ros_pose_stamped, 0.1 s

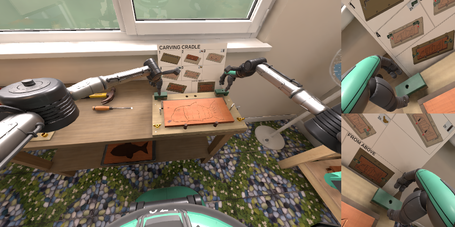R 667 -403 68, 0 0 -100, 100 0 0, 48, tips 15 15 125, 24 78 126, 7 79 126, -10 40 66, -21 39 60. L 670 -3 65, 0 -1 -100, -100 1 0, 48, tips 15 -15 124, 24 -79 125, 6 -78 125, -10 -40 66, -21 -40 59. Base. Head -6 44. Camera 141 -9 511, 61 -8 -79, -10 -99 1
right_pose: {position: {x: 0.6674, y: -0.4028, z: 0.0678}, orientation: {x: -0.706, y: -0.708, z: 0.000, w: 0.000}}
right_gripper: {position: 0.0483}
right_thumb: {thumb_x: 0.0151, thumb_y: 0.0150, thumb_z: 0.1247}
right_index: {index_x: 0.0239, index_y: 0.0780, index_z: 0.1256}
right_middle: {middle_x: 0.0067, middle_y: 0.0786, middle_z: 0.1256}
right_ring: {ring_x: -0.0098, ring_y: 0.0400, ring_z: 0.0658}
right_little: {little_x: -0.0215, little_y: 0.0389, little_z: 0.0596}
left_pose: {position: {x: 0.6703, y: -0.0028, z: 0.0655}, orientation: {x: 0.705, y: -0.709, z: 0.002, w: 0.002}}
left_gripper: {position: 0.0482}
left_thumb: {thumb_x: 0.0153, thumb_y: -0.0153, thumb_z: 0.1242}
left_index: {index_x: 0.0237, index_y: -0.0786, index_z: 0.1255}
left_middle: {middle_x: 0.0060, middle_y: -0.0785, middle_z: 0.1248}
left_ring: {ring_x: -0.0100, ring_y: -0.0401, ring_z: 0.0658}
left_little: {little_x: -0.0211, little_y: -0.0395, little_z: 0.0592}
base: {forward: 0.0000, left: 0.0000, turn_left: 0.000}
head: {pan: -0.106, tilt: 0.767}

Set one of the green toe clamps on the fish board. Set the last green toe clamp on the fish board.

right_pose: {position: {x: 0.6670, y: -0.4037, z: 0.0630}, orientation: {x: -0.706, y: -0.708, z: -0.001, w: 0.000}}
right_thumb: {thumb_x: 0.0151, thumb_y: 0.0148, thumb_z: 0.1247}
right_index: {index_x: 0.0238, index_y: 0.0781, index_z: 0.1256}
right_middle: {middle_x: 0.0066, middle_y: 0.0779, middle_z: 0.1256}
right_ring: {ring_x: -0.0098, ring_y: 0.0399, ring_z: 0.0657}
right_little: {little_x: -0.0213, little_y: 0.0388, little_z: 0.0597}
left_pose: {position: {x: 0.6704, y: -0.0034, z: 0.0613}, orientation: {x: 0.705, y: -0.709, z: 0.002, w: 0.002}}
left_gripper: {position: 0.0480}
left_thumb: {thumb_x: 0.0153, thumb_y: -0.0154, thumb_z: 0.1242}
left_index: {index_x: 0.0237, index_y: -0.0784, index_z: 0.1255}
left_middle: {middle_x: 0.0060, middle_y: -0.0783, middle_z: 0.1248}
left_ring: {ring_x: -0.0101, ring_y: -0.0400, ring_z: 0.0658}
left_little: {little_x: -0.0208, little_y: -0.0396, little_z: 0.0592}
base: {forward: 0.0002, left: 0.0000, turn_left: 0.000}
